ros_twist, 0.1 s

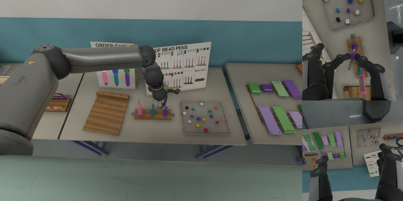R 392 -502 536, 0 0 -100, 0 100 0, 126, tips 0 -75 145, 23 74 147, 0 74 147, -23 74 147. L 484 -57 152, 2 -28 -96, -95 30 -10, 8, tips 0 13 144, 23 -77 145, 0 -13 146, -23 -89 140. Base. Head 2 59. Camera 123 0 762, 52 2 -86, 4 -100 0

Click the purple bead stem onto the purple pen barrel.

right_twist: {linear: {x: 0.000, y: 0.000, z: 0.000}, angular: {x: 0.00, y: 0.00, z: 0.00}}
right_gripper: {position: 0.126}
right_thumb: {thumb_x: 0.000, thumb_y: 0.000, thumb_z: 0.000}
right_index: {index_x: 0.000, index_y: 0.000, index_z: 0.000}
right_middle: {middle_x: 0.000, middle_y: 0.000, middle_z: 0.000}
right_ring: {ring_x: 0.000, ring_y: 0.000, ring_z: 0.000}
left_twist: {linear: {x: -0.009, y: -0.017, z: -0.024}, angular: {x: 0.00, y: 0.00, z: 0.00}}
left_gripper: {position: 0.000}
left_thumb: {thumb_x: 0.000, thumb_y: 0.000, thumb_z: 0.000}
left_index: {index_x: 0.000, index_y: 0.000, index_z: 0.000}
left_middle: {middle_x: 0.000, middle_y: 0.000, middle_z: 0.000}
left_ring: {ring_x: 0.000, ring_y: 0.000, ring_z: 0.000}
cmd_vel: {linear: {x: 0.000, y: 0.000}, angular: {z: 0.00}}
head: {pan: 0.00, tilt: 0.00}
